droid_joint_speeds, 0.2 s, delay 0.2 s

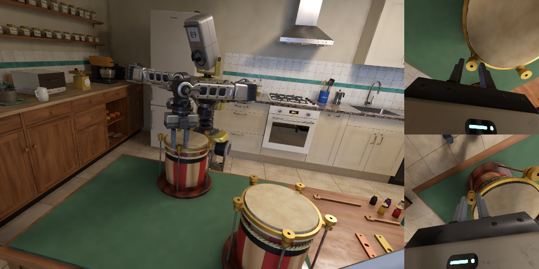R joints 103 13 -89 98 103 -92 -96, 382 17 247, 0 0 -100, -2 100 0, 22. L joints 102 17 -97 58 101 -93 -95, 567 121 244, 0 0 -100, -71 71 0, 34. Torso joints 475. Base. Camera 1212 463 572, -87 -34 -36, -40 91 8

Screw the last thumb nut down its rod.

[0.16, -0.01, -0.16, 0.00, 0.13, 0.14, 2.20, 1.00, 0.08, -0.02, -0.16, -0.01, 0.14, 0.05, 2.18, 0.69, -0.003, 0.000, 0.000, 0.00]
